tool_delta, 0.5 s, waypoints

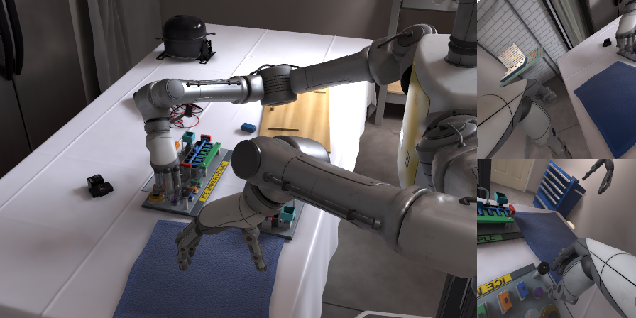R -174 802 1102, 0 100 0, 23 0 -97, 29, tips 15 28 134, 25 72 135, 6 73 135, -11 43 71. L -28 619 660, 0 100 0, 99 0 -15, 104, tips 9 10 133, 25 -112 135, 6 -113 135, -11 -113 131. Base. Camera 875, 0 54 84, 100 1 0

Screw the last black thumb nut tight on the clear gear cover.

R524512500500500500501t500501500i500501500m500500500r500500500 L499500500500500500500 B500500500
